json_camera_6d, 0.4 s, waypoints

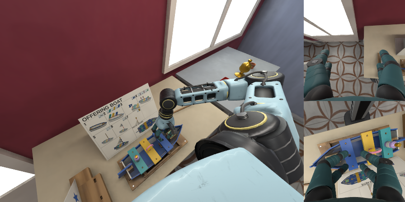R 56 171 598, -3 81 59, -92 21 -34, 26, tips 19 -21 131, 19 21 131, -19 21 131, -19 -23 131. L -568 213 160, -37 36 86, 78 -38 50, 112, tips 19 66 131, 19 -66 131, -19 -66 131, -19 66 131. Base. Camera 756, 0 -65 -76
{"right": {"position": [0.056, 0.171, 0.598], "rotation": [0.398, 0.553, -0.732, -0.917, 0.212, -0.339], "gripper": 0.026, "thumb": [0.019, -0.021, 0.131], "index": [0.019, 0.021, 0.131], "middle": [-0.019, 0.021, 0.131], "ring": [-0.019, -0.023, 0.131]}, "left": {"position": [-0.568, 0.213, 0.160], "rotation": [-0.501, -0.853, 0.146, 0.783, -0.375, 0.497], "gripper": 0.112, "thumb": [0.019, 0.066, 0.131], "index": [0.019, -0.066, 0.131], "middle": [-0.019, -0.066, 0.131], "ring": [-0.019, 0.066, 0.131]}, "base": [0.000, 0.000, 0.000]}

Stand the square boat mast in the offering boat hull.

{"right": {"position": [-0.019, 0.239, 0.513], "rotation": [0.119, 0.338, -0.934, -0.975, -0.138, -0.174], "gripper": 0.028, "thumb": [0.019, -0.022, 0.131], "index": [0.019, 0.022, 0.131], "middle": [-0.019, 0.022, 0.131], "ring": [-0.019, -0.021, 0.131]}, "left": {"position": [-0.568, 0.213, 0.159], "rotation": [-0.501, -0.853, 0.147, 0.783, -0.374, 0.498], "gripper": 0.112, "thumb": [0.019, 0.066, 0.131], "index": [0.019, -0.066, 0.131], "middle": [-0.019, -0.066, 0.131], "ring": [-0.019, 0.066, 0.131]}, "base": [0.000, 0.000, 0.000]}
